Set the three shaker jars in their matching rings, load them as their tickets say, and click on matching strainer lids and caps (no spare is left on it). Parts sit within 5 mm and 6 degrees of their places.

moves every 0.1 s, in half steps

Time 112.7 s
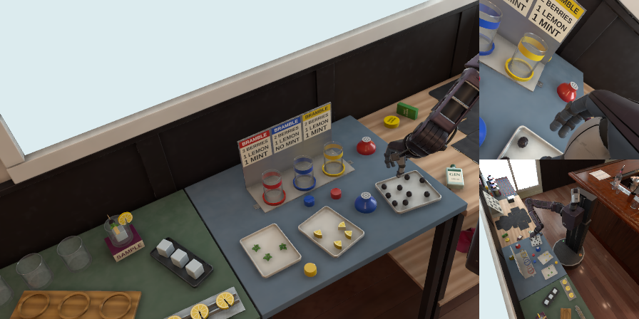C540 R578720479497600500477500597029t513519605i520560606m505560606r492534555l482532550e635638480

R522554501t500506499i500496499m500496499r500500499l500501499e502538504
R508532500t500501500i500500499m500499500r500499500l500501500e502530502
Ri500501500e502512500
Rr500500501l500500501
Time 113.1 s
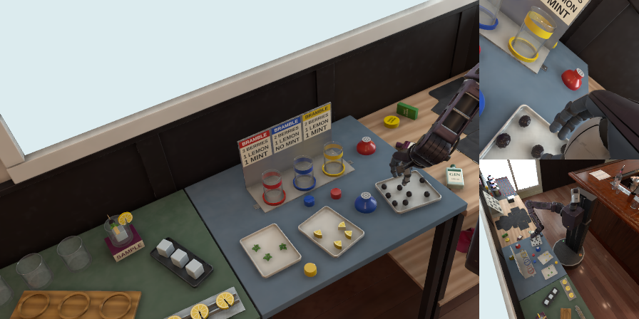C540 R581727480500600500475500597025t513520605i520559605m505558605r492533555l482533550e635644481

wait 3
R498500498
hold
hold
R498498500
hold
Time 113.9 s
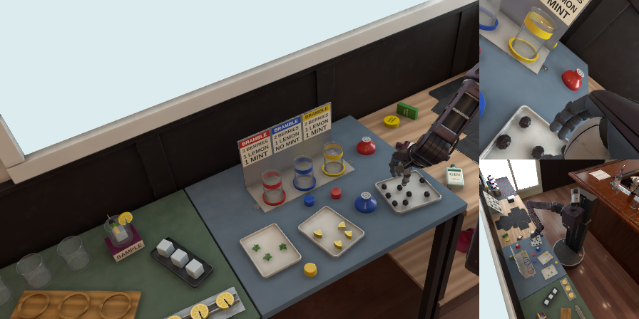C540 R580727480500600500475500597026t512520605i520559606m505558605r492534556l482533550e635644481

hold
R500518500e506522502
R500538500e504544502
R500540500
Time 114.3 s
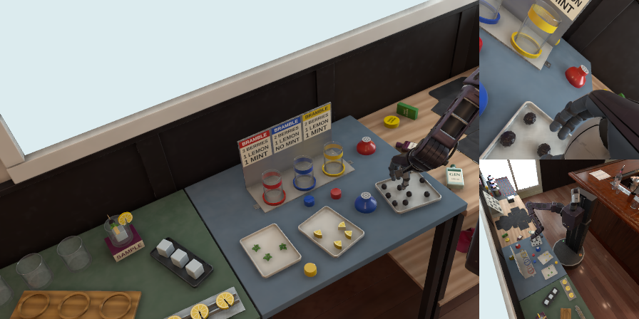C540 R580731480500600500475500597026t512520605i520559606m505558605r492534556l482533550e636648481

R500530500
R500516498
hold
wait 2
Rt500506500i500494500m500495500
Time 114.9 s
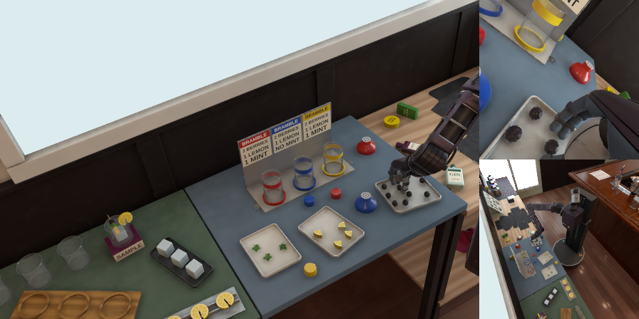C540 R580735480500600500475500597026t512520605i520559606m505558605r492534556l482533550e635651481

hold
Rt500506500i500494500m500495500
Rt500506500i500494500m500495500
Rt500505500i500494500m500495500
